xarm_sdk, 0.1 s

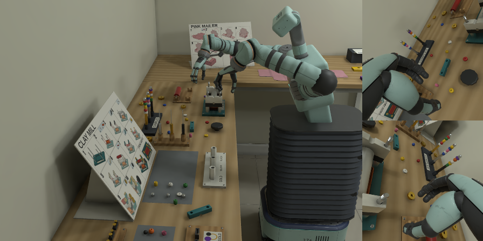R 590 -37 126, 1 2 -100, 58 81 2, 50, tips 12 8 104, 20 70 105, 5 70 105. L 454 362 226, -1 0 -100, -90 43 1, 40, tips 13 -13 105, 20 -65 105, 5 -65 105. Base. Camera 473 1831 783, 10 -90 -43, -99 -10 -2
right.set_servo_cartesian([589.7, -37.3, 126.0, 178.7, -0.2, 144.5])
right.set_gripper_position(522)
right.move_thumb(12.4, 8.2, 104.1)
right.move_index(20.3, 70.3, 105.1)
right.move_middle(5.3, 70.4, 105.1)
left.set_servo_cartesian([454.5, 361.9, 226.3, 179.7, -0.3, -115.2])
left.set_gripper_position(422)
left.move_thumb(12.7, -12.7, 104.6)
left.move_index(20.1, -65.3, 105.4)
left.move_middle(5.3, -65.3, 105.3)
base.move(0.0, 0.0, 0.0)

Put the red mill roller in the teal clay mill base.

right.set_servo_cartesian([612.2, -46.8, 117.6, 178.8, -0.1, 135.8])
right.set_gripper_position(528)
right.move_thumb(12.5, 8.0, 104.1)
right.move_index(19.8, 71.1, 105.0)
right.move_middle(4.8, 69.9, 105.1)
left.move_thumb(12.8, -12.5, 104.6)
left.move_index(20.7, -65.5, 105.3)
left.move_middle(5.2, -65.3, 105.3)
base.move(-0.1, -0.1, 0.0)
